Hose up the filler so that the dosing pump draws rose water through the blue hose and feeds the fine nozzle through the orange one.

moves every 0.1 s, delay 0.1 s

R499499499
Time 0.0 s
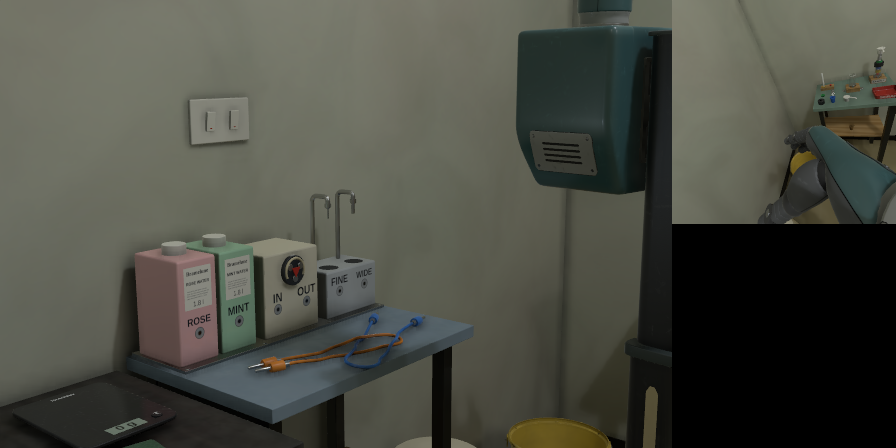C509 R632544696434557549564509576096t515488623i521606624m504606625r487607622l472604602e658578600

B498502506
B493507520
B486514538
B480520553
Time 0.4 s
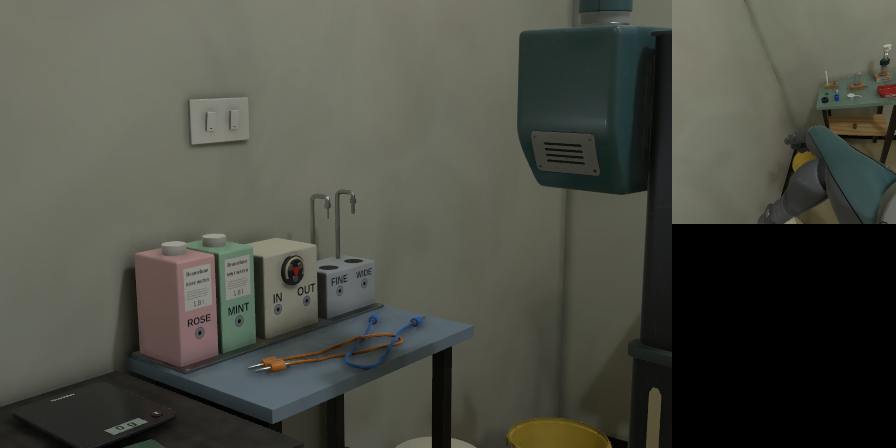C509 R626545695432557546561510579096t515488623i521606624m504606625r487607622l472604602e656578599

B477523561
B477522560
B481518551
R502501501 B487513535
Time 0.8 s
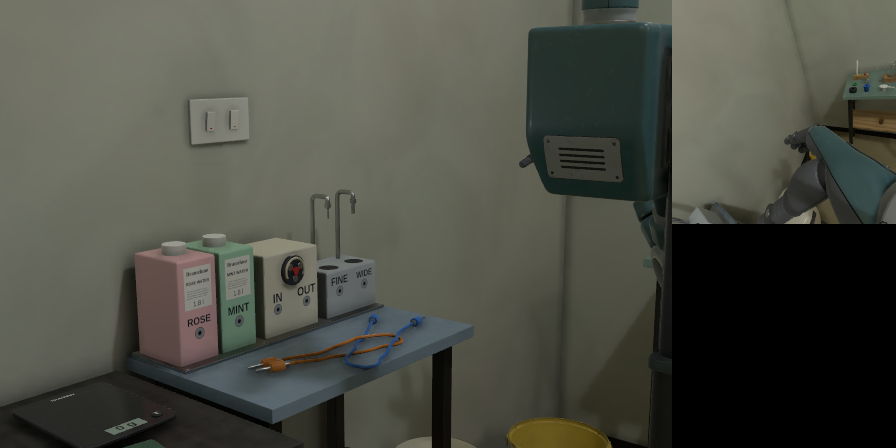C509 R598544682425557533546509588096t515488623i521606624m504606625r487607622l472604602e646578595

B494506516
hold
hold
hold
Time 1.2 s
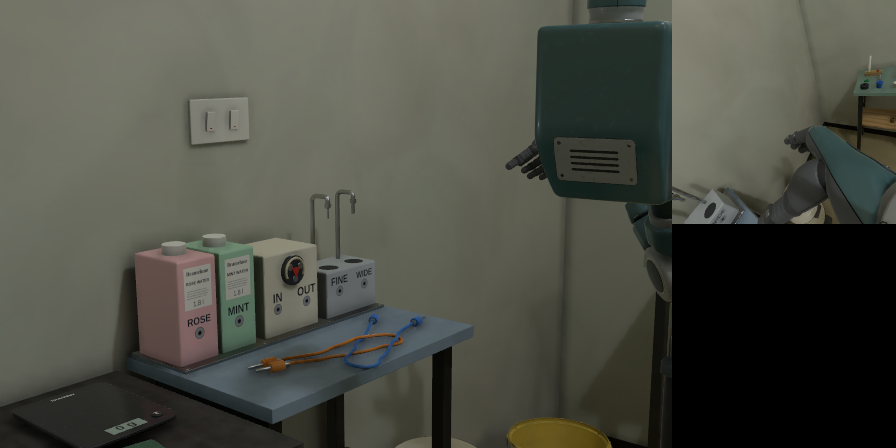C509 R592544678424557530542509590096t515488623i521606624m504606625r487607622l472604602e642578592

hold
hold
hold
hold
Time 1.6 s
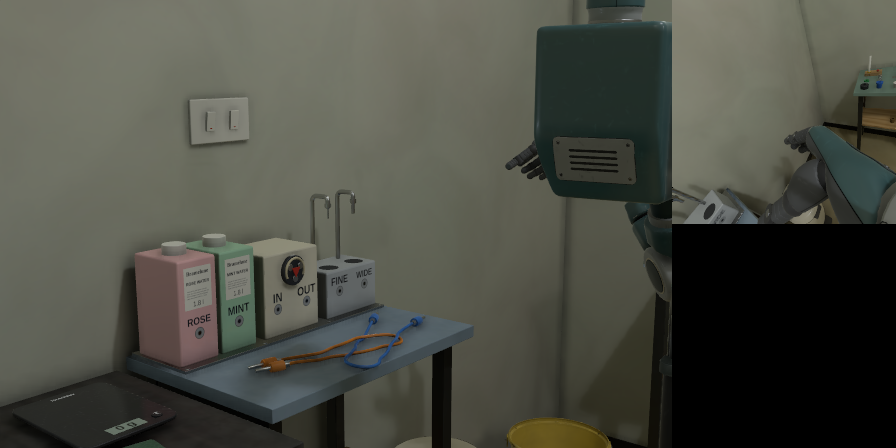C509 R592544679424557530542509590096t515488623i521606624m504606625r487607622l472604602e642578593

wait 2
R498499499501499500500
R494497500502498500500
R490496501503497500500
R486494501504496500500
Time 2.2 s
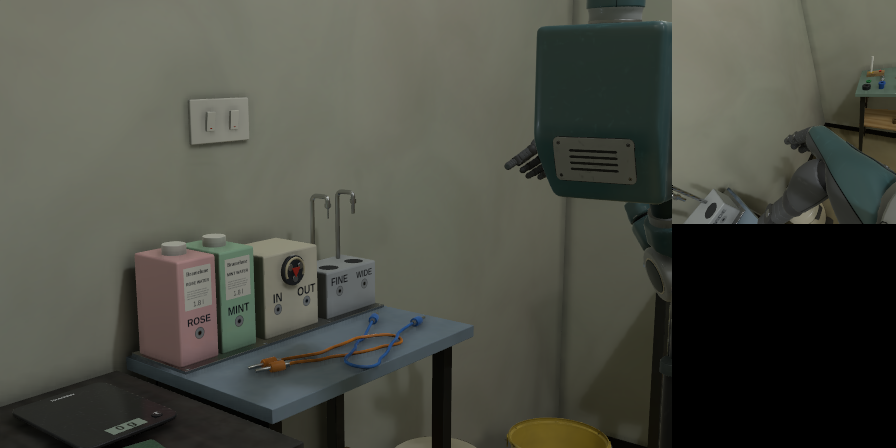C509 R591544679423557529541508591096t515488623i521606624m504606625r487607622l472604602e642578593

R481492502505494500500
R477490502507493500500e499497510
R473489502508492500500e500496511
R469487501510490500500e498496512
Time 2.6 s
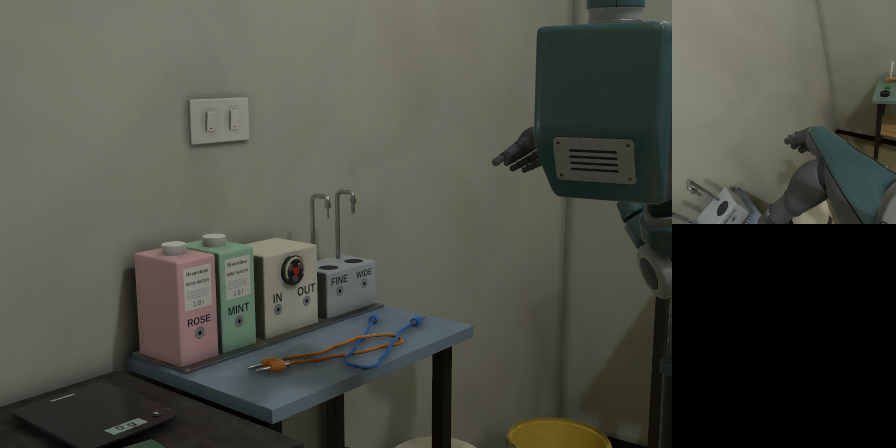C509 R583541680421555527533501594096t515488623i521606624m504606625r487607622l472604602e641578596

R465485500511489500500e496496514
R462484498512488501500e496495515
R459483496513487501500e496494516
R456483494514487501500e496493517
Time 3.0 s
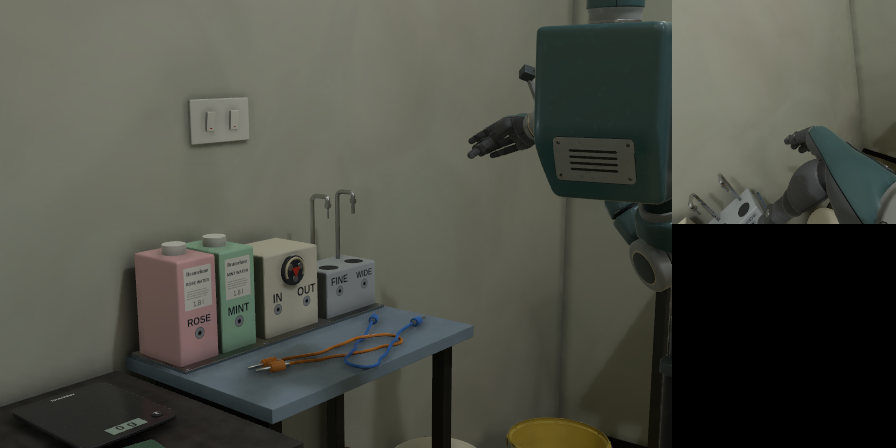C509 R570536681418552523520488597096t515488623i521606624m504606625r487607622l472604602e639576602

R454482491515486501500e496492518
R453483487517485501500e496491519
R452483484518485501500e496490520
R452484481518485501500e496489521
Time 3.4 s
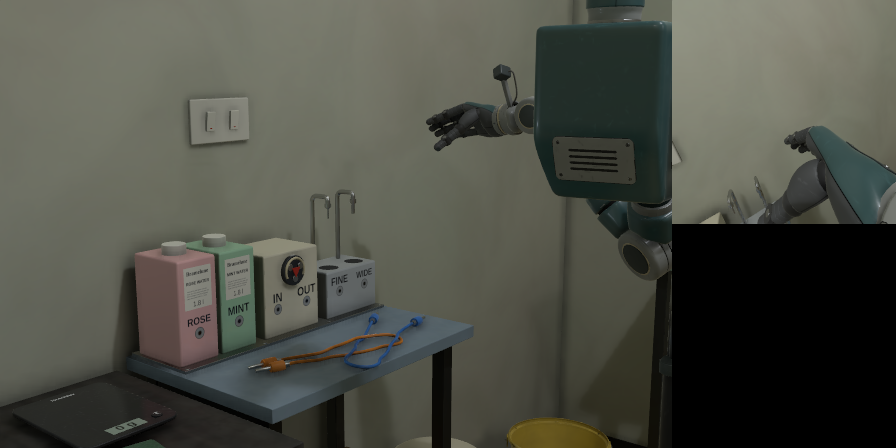C509 R548527678413546515497464593096t515488623i521606624m504606625r487607622l472604602e637572611

R452486477518485501500e496487521
R453489473519485502500e497486521
R456492471520485503500e498484521
R460494471522486503500e498483522
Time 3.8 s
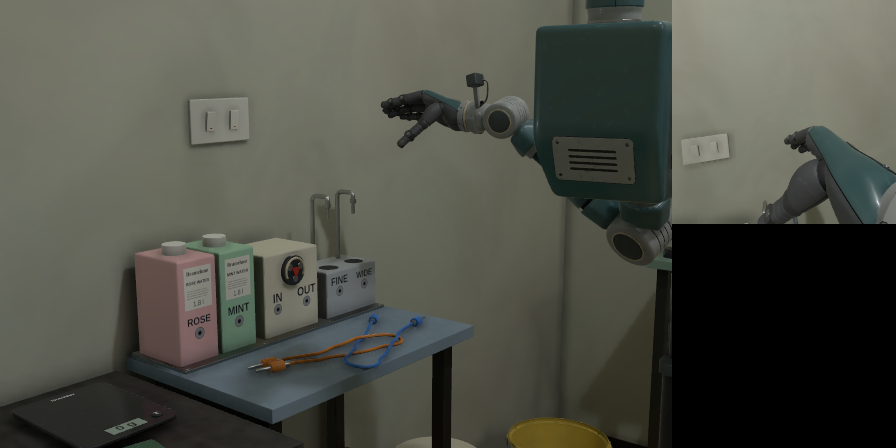C509 R526522669410543507478440577096t515488623i521606624m504606625r487607622l472604602e635567620

R463494473524488503500e497481523
R466493475528491504500e495479523
R470492475533492505500e494478523
R474495472535491505500e494479521
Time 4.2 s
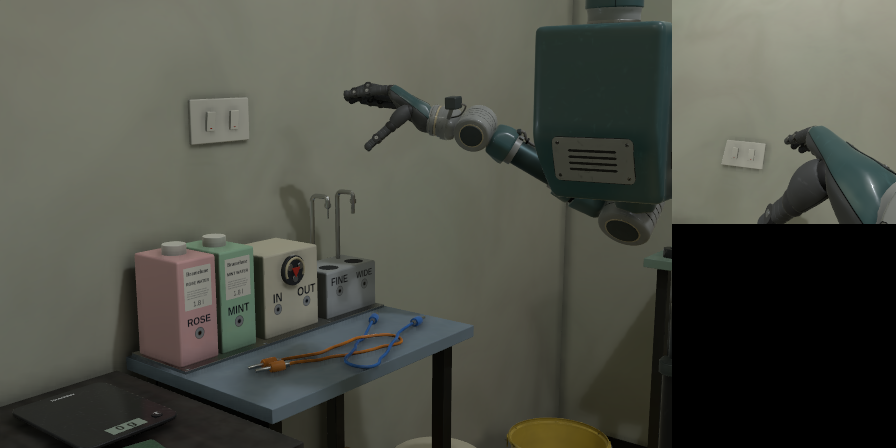C509 R511519659408538504469420551096t515488623i521606624m504606625r487607622l472604602e633560629

R478501469536489503500
R482510464537487500500
R486521462537484498500e495478517
R491532460536480495500e495478516
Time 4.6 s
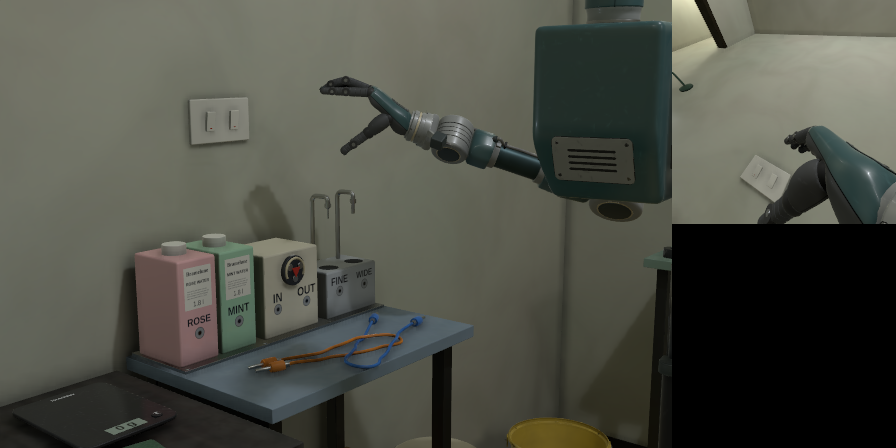C509 R499519645405530508470405491096t515488623i521606624m504606625r487607622l472604602e630550638

R496540461533476491500e493474518
R500537468525476487500e490470519
R502525478514479483500e487468518
R503514486506483481500e485469516
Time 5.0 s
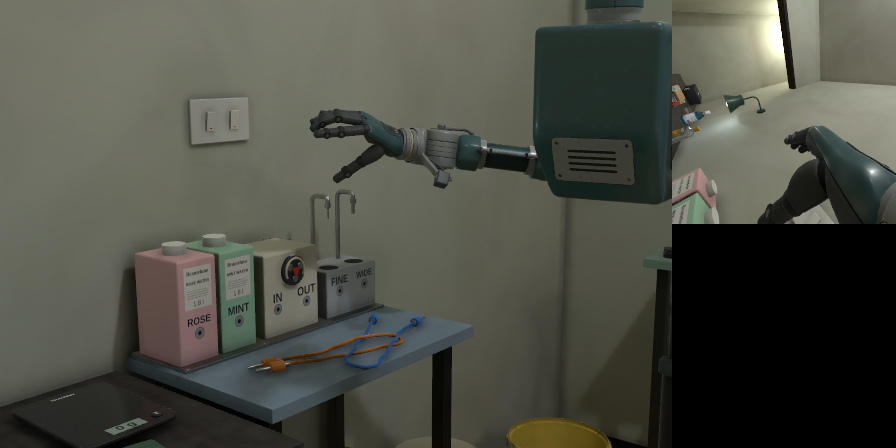C509 R496535629409540493472425440096t515488623i521606624m504606625r487607622l472604602e627540645

R505509493503487479500e486469514
R508508500503491477500
R511508507504494476500
R514508514504498475500
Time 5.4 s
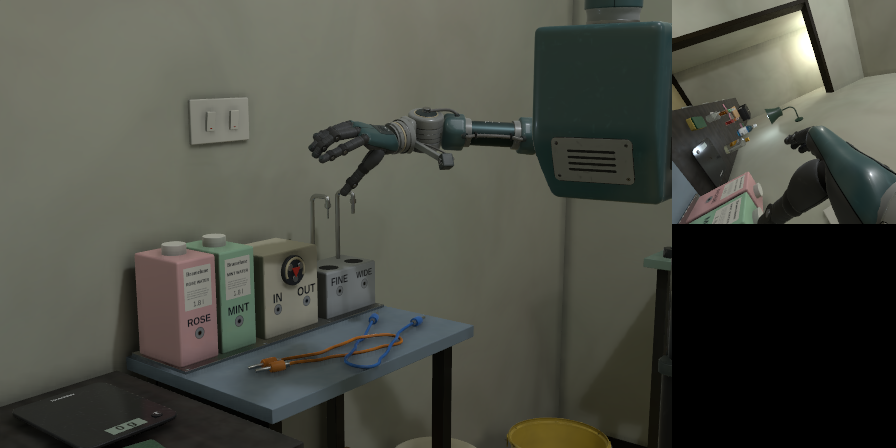C509 R498541625425563480466438429096t515488623i521606624m504606625r487607622l472604602e621526652

R517507521505501474500e496468507
R519505526506504474500e497466506
R522502530506508474500e500468504
R525500534506511474500e500469503
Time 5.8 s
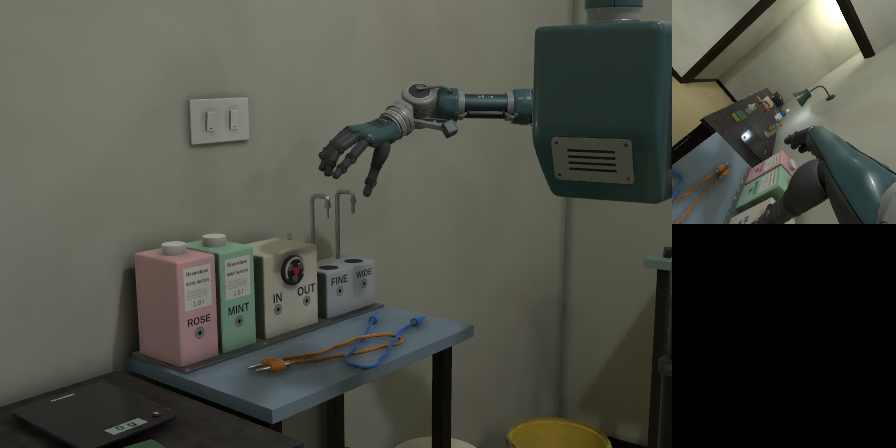C509 R507546635458590485445462425096t515488623i521606624m504606625r487607622l472604602e619512655

R526497533508511476500e501470502
R524496522513504479500e496473500
R521497503519488483500e487473500
R517500484525469486500e479469498
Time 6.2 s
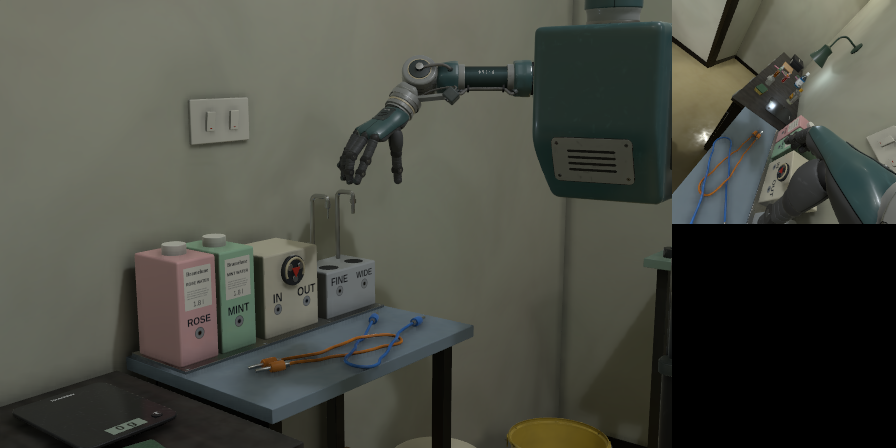C509 R519546649491600501428495431096t515488623i521606624m504606625r487607622l472604602e619499656

R514501474526455488500e474471497
R513500472523450489500e473473495
R513499476519451489500e473473493
R514499481516455488500e477475492
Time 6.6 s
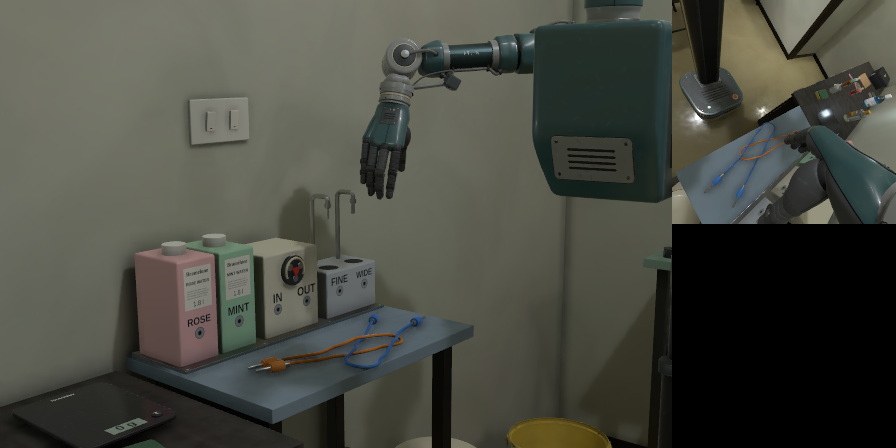C509 R526546643498593536479534408096t515488623i521606624m504606625r487607622l472604602e609487654

R514496486514458487500e478476491
R514495489512461487500e482478491
R513494492510464486500e484479490
R513492495510467485500e485479489
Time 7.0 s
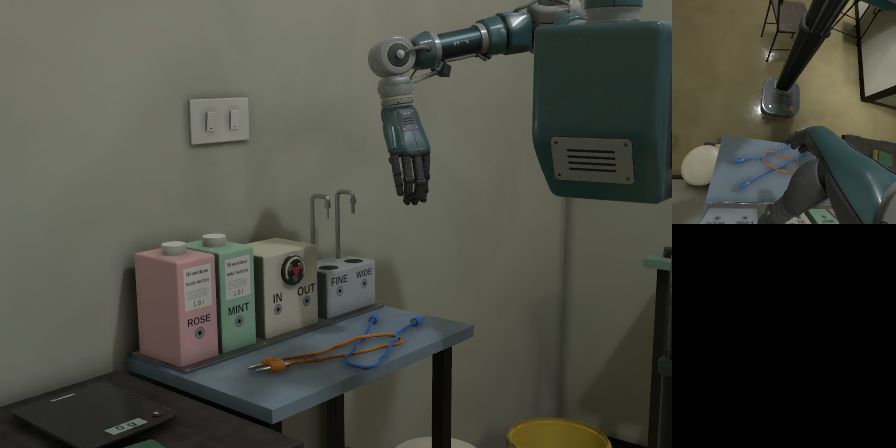C509 R532545637486585551544551426096t515488623i521606624m504606625r487607622l472604602e600476651

R513491497509471485500e487480489
R513491498508474485500e489482490
R512491499507477485500e490483490
R511491500506480486500e491485490
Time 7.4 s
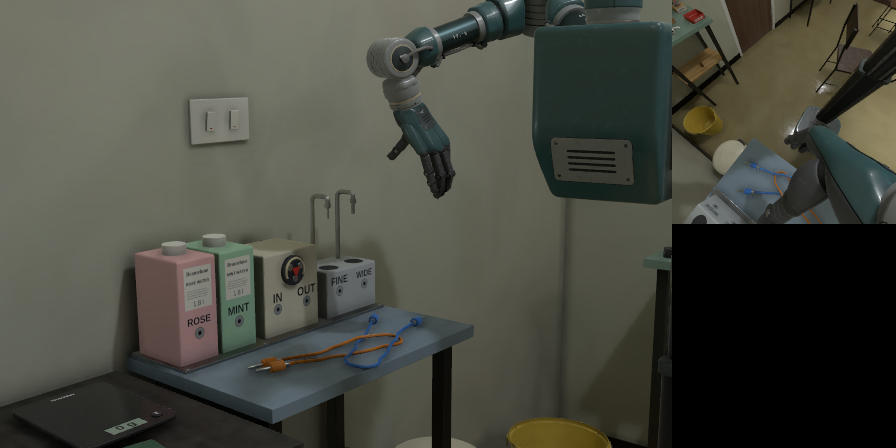C509 R537542637480582554581545462096t515488623i521606624m504606625r487607622l472604602e595467646

R510491500506483487500e493487491
R509491500505486488500e494488492
R508492500504488490500e495490493
R506493501503491491500e497492494
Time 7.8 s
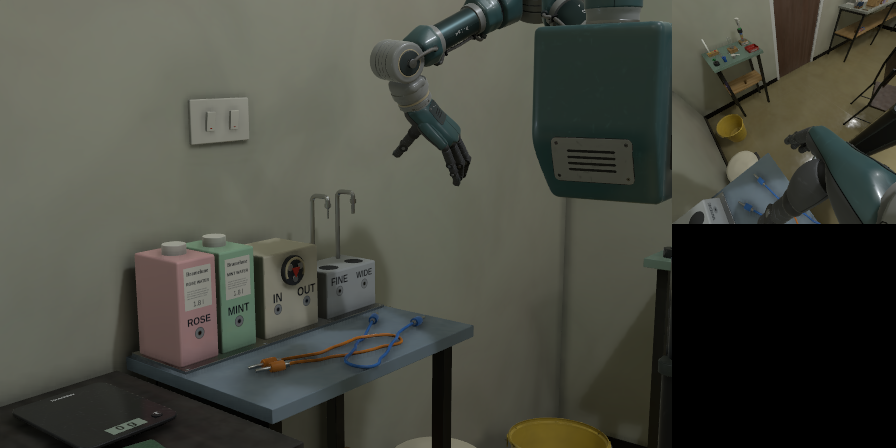C509 R541538637481581555594531487096t515488623i521606624m504606625r487607622l472604602e592460642

R505495500503493493500e497494495
R504495499502495495500e498496496
R503497499501497496500e499497498
hold
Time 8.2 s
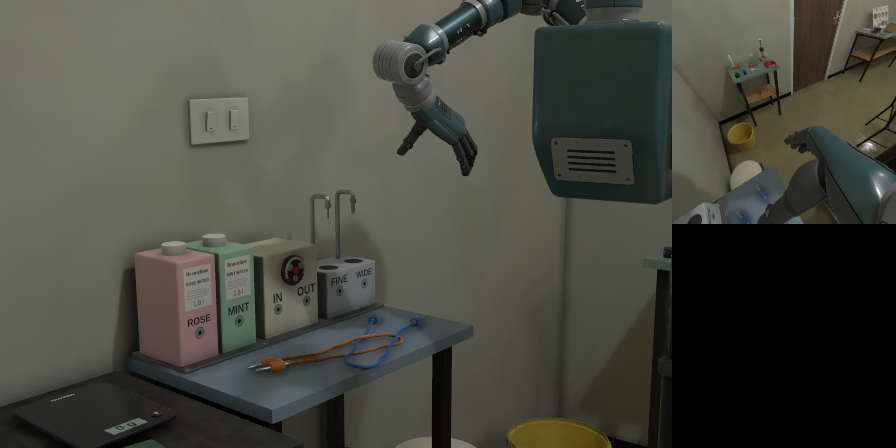C509 R544536638483581557598520501096t515488623i521606624m504606625r487607622l472604602e590457640

hold
hold
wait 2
R500499497
hold
